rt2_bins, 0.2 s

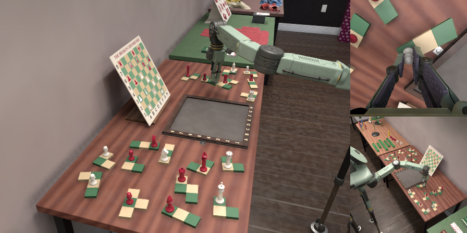R 805 -245 92, 0 1 -100, -57 82 0, 15. Base. Camera 682 1183 731, 19 -83 -53, -97 -23 1

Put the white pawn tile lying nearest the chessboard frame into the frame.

0 123 156 131 128 128 135 255 128 128 128
